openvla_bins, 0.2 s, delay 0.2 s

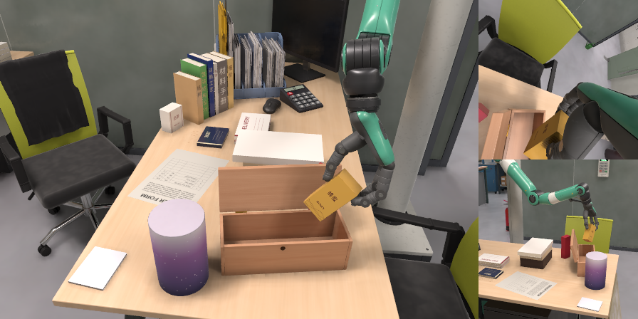R 228 56 808, -49 77 41, 77 61 -22, 55, tips 22 19 153, 30 94 155, 6 94 154. Camera 1452, 0 -83 -55

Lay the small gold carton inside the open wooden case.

108 130 133 138 103 124 86 128 128 128 128 128 128 128 128 128
